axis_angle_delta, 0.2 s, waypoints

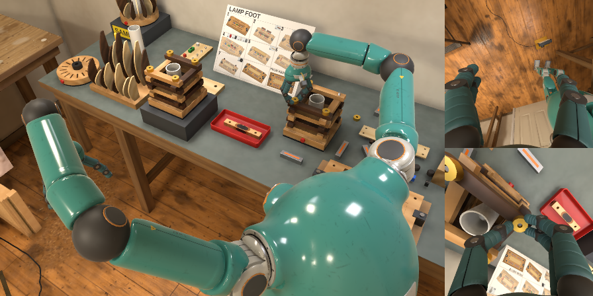R 509 -327 184, -1 0 -100, 38 93 0, 16, tips 0 -17 144, 12 16 145, -12 16 145. L 401 457 358, 0 -1 -100, 0 -100 1, 126, tips 0 75 145, 12 -74 147, -12 -74 147. Base. Camera -316 449 1112, 60 -34 -73, -53 -84 -5

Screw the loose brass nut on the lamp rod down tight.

right position: 0.0 0.1 0.1; rotation: -0.01 -0.02 -1.00 28.5; gripper: 0.1; thumb: 0.0 1.5 -0.6; index: 0.0 -1.1 -0.4; middle: 0.0 -1.0 -0.4
left position: 0.0 0.0 0.0
base: 0.0 0.0 0.0
